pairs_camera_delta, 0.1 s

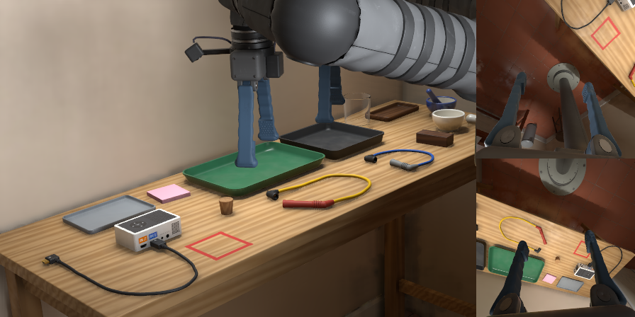R 184 -101 1580, 6 95 31, -28 32 -91, 124. L 31 -20 1270, 6 95 31, 28 -32 91, 124. Camera 663, -6 -95 -31

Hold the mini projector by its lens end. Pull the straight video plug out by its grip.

R: position x=-10 y=+5 z=+2 rotation rx=-0.9 ry=+3.4 rz=+1.1 grip=-8 | L: position x=-6 y=+6 z=+10 rotation rx=+0.7 ry=+0.6 rz=+1.2 grip=-35
